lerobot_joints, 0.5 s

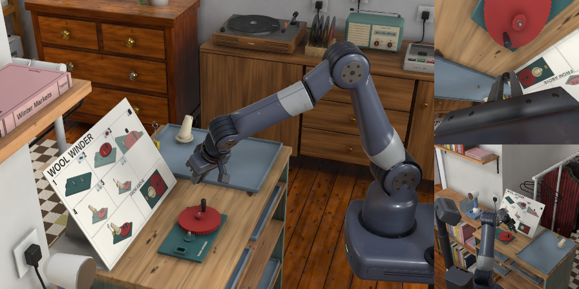R joints -14 33 80 -32 54 74, 598 41 103, 37 -35 -86, 69 72 0, 17. Torso joints 439. Base. Camera 389 1437 1039, 10 -86 -51, -99 -11 -1
{"j1.pos": -14.4, "j2.pos": 33.0, "j3.pos": 80.1, "j4.pos": -31.6, "j5.pos": 54.1, "j6.pos": 74.1, "grip.pos": 15, "t1.pos": 438.9, "forward.pos": 0.0, "left.pos": 0.0, "turn_left.pos": 0.0}

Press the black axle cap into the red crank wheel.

{"j1.pos": -24.7, "j2.pos": 38.5, "j3.pos": 75.0, "j4.pos": -32.8, "j5.pos": 63.6, "j6.pos": 91.3, "grip.pos": 0, "t1.pos": 438.9, "forward.pos": 0.0, "left.pos": -0.1, "turn_left.pos": 0.0}
